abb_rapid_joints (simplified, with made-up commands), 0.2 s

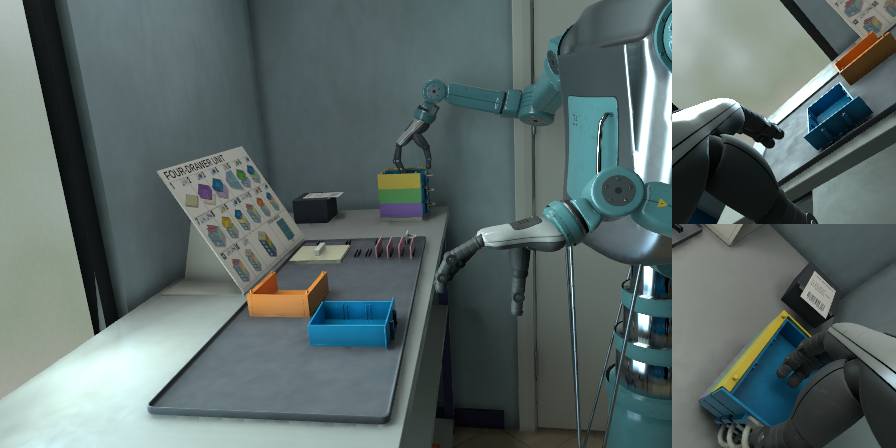R joints -11 64 35 95 63 -81 7, 375 -600 949, -19 6 -98, 93 -31 -20, 55, tips 15 11 124, 21 81 125, 4 82 125. L joints -22 20 -5 141 -7 -51 24, 388 243 883, 42 0 -91, -91 0 -42, 96, tips 15 12 123, 21 -106 124, 4 -106 125. Torso joints 317. Base. Camera 549 985 1184, 4 -97 -23, -100 -2 -9
T_ROB_R: MoveAbsJ [-11.2,64.1,34.9,94.5,62.5,-80.6,7.5], v10, fine, tool0;
T_ROB_R: g_MoveTo 55.0;
T_ROB_R: Set_thumb [14.7,11.5,124.1];
T_ROB_R: Set_index [21.0,81.2,124.9];
T_ROB_R: Set_middle [3.5,81.7,124.8];
T_ROB_L: MoveAbsJ [-21.7,19.9,-5.0,140.8,-6.9,-50.6,24.1], v10, fine, tool0;
T_ROB_L: g_MoveTo 96.0;
T_ROB_L: Set_thumb [15.2,12.0,123.1];
T_ROB_L: Set_index [21.2,-105.7,124.2];
T_ROB_L: Set_middle [4.1,-106.2,125.3];
Set_torso [316.8];
Set_base [0.0,0.0,0.0];

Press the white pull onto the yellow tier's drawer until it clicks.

T_ROB_R: MoveAbsJ [-10.0,65.2,32.0,92.9,62.9,-80.1,8.1], v60, fine, tool0;
T_ROB_R: g_MoveTo 55.1;
T_ROB_R: Set_thumb [14.8,11.5,124.2];
T_ROB_R: Set_index [21.0,81.5,124.9];
T_ROB_R: Set_middle [3.6,81.8,124.8];
Set_base [0.1,0.1,0.0];
